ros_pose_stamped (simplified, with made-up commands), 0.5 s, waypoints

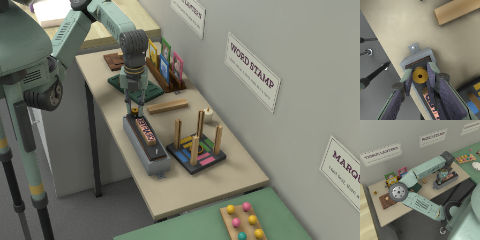R 453 -206 97, 0 0 -100, 76 -66 0, 24. Base. Camera -216 -1160 990, 53 57 -63, 76 -64 5
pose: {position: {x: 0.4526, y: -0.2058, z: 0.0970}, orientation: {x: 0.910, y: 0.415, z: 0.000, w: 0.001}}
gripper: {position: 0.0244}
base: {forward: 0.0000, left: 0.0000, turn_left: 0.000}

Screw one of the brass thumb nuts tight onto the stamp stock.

pose: {position: {x: 0.4526, y: -0.2058, z: 0.0906}, orientation: {x: 0.955, y: 0.297, z: 0.000, w: 0.001}}
gripper: {position: 0.0146}
